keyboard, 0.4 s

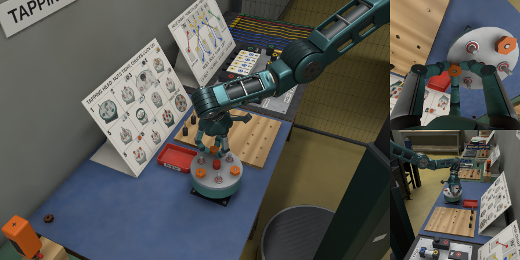R 55 751 726, 0 100 0, -43 0 -90, 24, tips 0 -21 152, 17 10 152, -18 10 152. Base. Camera 846, 0 68 73, 100 1 0

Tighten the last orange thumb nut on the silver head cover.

> a1 q29 z3 thumb 0 -11 5 index 14 8 7 middle -15 8 8
